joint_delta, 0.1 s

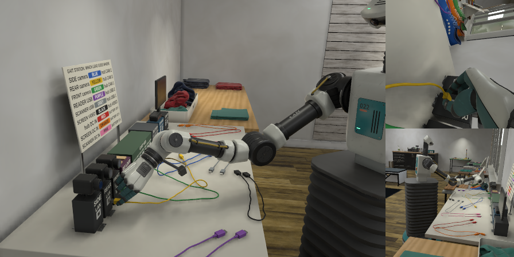R joints 54 8 56 29 -57 -83, 757 -278 850, 58 -31 -76, 49 87 1, 2, tips 15 35 124, 16 60 125, 6 45 62, -10 43 55, -22 42 50. Torso joints 283. Base. Camera 899 555 1325, -39 -87 -28, -91 40 2

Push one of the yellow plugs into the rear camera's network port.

R505498493492500514498t502514496i502486495m500500501r500500500l500500500
